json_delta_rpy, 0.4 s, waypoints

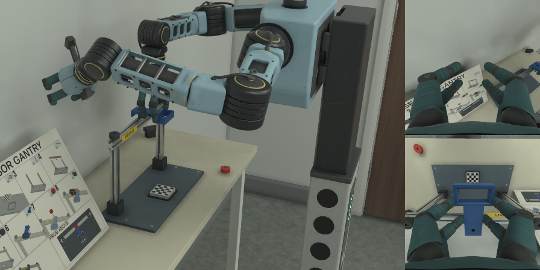R 386 137 261, -2 0 -100, -1 100 0, 56, tips 19 -34 130, 19 38 131, -19 24 130, -19 -21 129. L 484 441 401, 70 -42 -57, -51 -86 0, 38, tips 18 27 131, 19 -27 131, -19 -27 131, -19 27 131. Base. Camera -283 1666 924, 30 -87 -40, -94 -34 4

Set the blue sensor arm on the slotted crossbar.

{"right": {"position": {"x": 0.3, "y": -1.1, "z": -8.9}, "grip": 0.37, "thumb": {"thumb_x": -0.2, "thumb_y": 34.9, "thumb_z": -13.1}, "index": {"index_x": 0.0, "index_y": -53.0, "index_z": -25.0}, "middle": {"middle_x": 0.0, "middle_y": -42.7, "middle_z": -25.6}, "ring": {"ring_x": 0.0, "ring_y": 38.0, "ring_z": -23.0}}, "left": {"position": {"x": 0.0, "y": -0.1, "z": 0.0}, "index": {"index_x": 0.0, "index_y": 0.0, "index_z": 0.8}, "middle": {"middle_x": 0.0, "middle_y": 0.8, "middle_z": 0.2}, "ring": {"ring_x": 0.0, "ring_y": 0.3, "ring_z": 0.1}}, "base": {"forward": -0.1, "left": 0.1, "turn_left": 0.0}}
